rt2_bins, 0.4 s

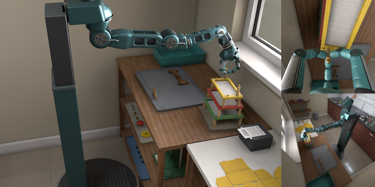R 739 -78 242, -2 1 -100, -89 46 2, 8, tips 0 -12 136, 11 7 136, -11 6 136. Base. Camera -92 -1473 1056, 21 83 -52, 97 -24 0

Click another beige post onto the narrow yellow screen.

0 125 128 120 128 128 128 246 128 128 128 128 128 128 128 128 128 128 128 128
